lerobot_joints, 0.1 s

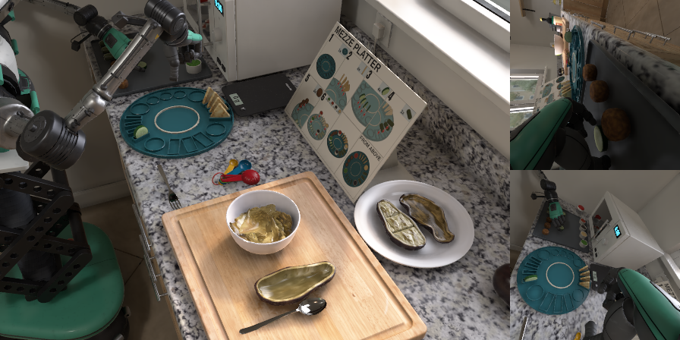R joints 130 68 -86 83 123 -95 -34, 472 -330 290, 0 0 -100, 50 87 0, 29, tips 16 16 107, 16 78 108, 6 43 75, -10 41 66, -21 39 59. L joints 88 88 -90 132 86 -28 -63, 467 197 17, 69 0 -72, 0 100 0, 34, tips 15 -13 124, 15 -80 125, 6 -44 74, -10 -41 66, -21 -39 59. Torso joints 221. Base. Camera 211 -1401 973, 29 68 -67, 92 -39 0
{"right_j1.pos": 130.3, "right_j2.pos": 68.0, "right_j3.pos": -85.8, "right_j4.pos": 82.5, "right_j5.pos": 122.6, "right_j6.pos": -95.2, "right_j7.pos": -34.0, "right_grip.pos": 31, "right_thumb_x.pos": 15.6, "right_thumb_y.pos": 16.2, "right_thumb_z.pos": 107.2, "right_index_x.pos": 16.4, "right_index_y.pos": 77.8, "right_index_z.pos": 107.7, "right_middle_x.pos": 6.1, "right_middle_y.pos": 43.2, "right_middle_z.pos": 74.6, "right_ring_x.pos": -9.7, "right_ring_y.pos": 40.6, "right_ring_z.pos": 65.7, "right_little_x.pos": -21.4, "right_little_y.pos": 38.9, "right_little_z.pos": 59.3, "left_j1.pos": 88.3, "left_j2.pos": 87.8, "left_j3.pos": -90.2, "left_j4.pos": 132.5, "left_j5.pos": 86.5, "left_j6.pos": -27.6, "left_j7.pos": -62.7, "left_grip.pos": 36, "left_thumb_x.pos": 14.7, "left_thumb_y.pos": -12.8, "left_thumb_z.pos": 124.3, "left_index_x.pos": 15.0, "left_index_y.pos": -80.4, "left_index_z.pos": 125.2, "left_middle_x.pos": 6.2, "left_middle_y.pos": -43.6, "left_middle_z.pos": 74.0, "left_ring_x.pos": -9.9, "left_ring_y.pos": -40.6, "left_ring_z.pos": 65.6, "left_little_x.pos": -21.5, "left_little_y.pos": -39.2, "left_little_z.pos": 59.4, "t1.pos": 220.6, "forward.pos": 0.0, "left.pos": 0.0, "turn_left.pos": 0.0}

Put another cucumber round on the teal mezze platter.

{"right_j1.pos": 130.3, "right_j2.pos": 67.9, "right_j3.pos": -85.8, "right_j4.pos": 82.4, "right_j5.pos": 122.6, "right_j6.pos": -95.2, "right_j7.pos": -34.0, "right_grip.pos": 30, "right_thumb_x.pos": 15.3, "right_thumb_y.pos": 16.8, "right_thumb_z.pos": 107.1, "right_index_x.pos": 16.3, "right_index_y.pos": 77.8, "right_index_z.pos": 107.7, "right_middle_x.pos": 6.1, "right_middle_y.pos": 43.2, "right_middle_z.pos": 74.2, "right_ring_x.pos": -9.7, "right_ring_y.pos": 40.6, "right_ring_z.pos": 65.0, "right_little_x.pos": -21.2, "right_little_y.pos": 38.9, "right_little_z.pos": 58.8, "left_j1.pos": 87.8, "left_j2.pos": 87.8, "left_j3.pos": -90.5, "left_j4.pos": 132.3, "left_j5.pos": 86.5, "left_j6.pos": -27.1, "left_j7.pos": -63.1, "left_grip.pos": 36, "left_thumb_x.pos": 14.8, "left_thumb_y.pos": -13.3, "left_thumb_z.pos": 124.3, "left_index_x.pos": 15.0, "left_index_y.pos": -79.7, "left_index_z.pos": 125.2, "left_middle_x.pos": 6.3, "left_middle_y.pos": -43.6, "left_middle_z.pos": 73.7, "left_ring_x.pos": -9.9, "left_ring_y.pos": -40.6, "left_ring_z.pos": 65.8, "left_little_x.pos": -21.2, "left_little_y.pos": -39.3, "left_little_z.pos": 59.4, "t1.pos": 220.5, "forward.pos": 0.0, "left.pos": 0.0, "turn_left.pos": 0.0}
